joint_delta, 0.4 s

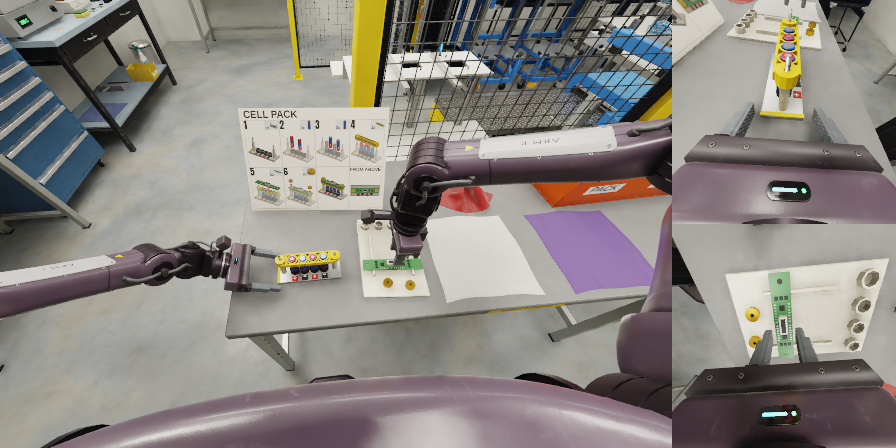R joints 106 43 -122 111 -66 3 70, 435 -191 74, 0 0 -100, 100 -7 0, 32. L joints 76 57 -122 93 -5 40 -133, 443 120 19, 1 -89 -46, -100 -1 0, 84. Torso joints 770. Base. Head -6 53. Camera 130 -7 623, 60 -6 -80, -10 -100 0

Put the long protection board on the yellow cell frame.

R473487474482538476492500 L500500500501500500500500 B500500500
